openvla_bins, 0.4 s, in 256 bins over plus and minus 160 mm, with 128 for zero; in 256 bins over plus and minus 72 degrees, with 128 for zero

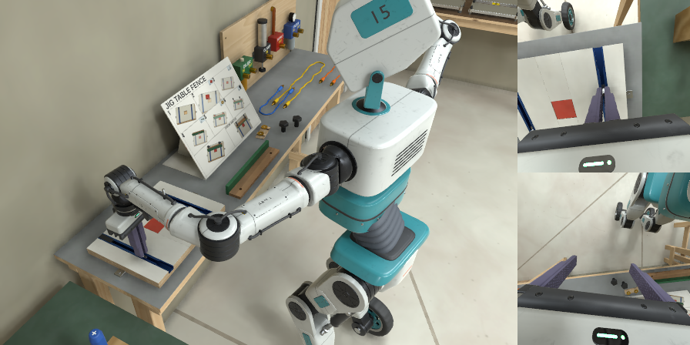R 364 -374 1514, 0 78 63, -69 46 -56, 128. L -330 218 1184, 1 77 64, -46 57 -68, 6. Base. Camera 965, 0 -77 -63

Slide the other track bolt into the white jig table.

128 128 128 128 128 128 255 85 113 146 128 128 128 0 128 128 128
